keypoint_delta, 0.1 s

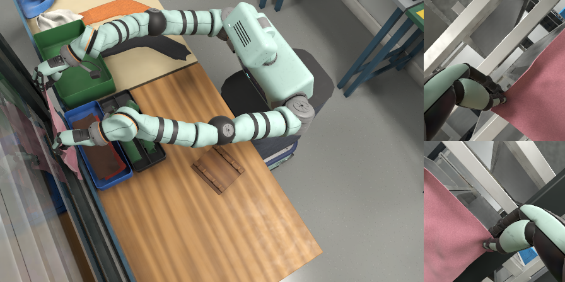R -428 850 533, -47 84 -27, -73 -54 -41, 0, tips 13 33 105, 18 42 105, 4 42 105. L -344 848 335, -61 77 -21, 72 64 25, 0, tips 17 -37 104, 20 -44 106, 4 -38 104. Base. Camera 1938, 8 91 40, 100 -8 0

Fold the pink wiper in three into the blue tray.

R500505500501500499501500499t503525489i498485493m500491496 L500505500t498479490i497514493m500503498 B500500500
